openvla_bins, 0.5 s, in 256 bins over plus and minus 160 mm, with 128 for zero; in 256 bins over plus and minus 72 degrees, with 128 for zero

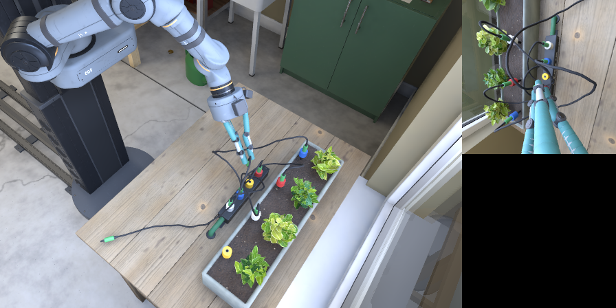R 44 9 1014, 32 86 39, -95 31 10, 14. Base. Camera 973, 5 -57 -82

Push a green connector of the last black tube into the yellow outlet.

133 152 140 125 127 127 0 128 128 128
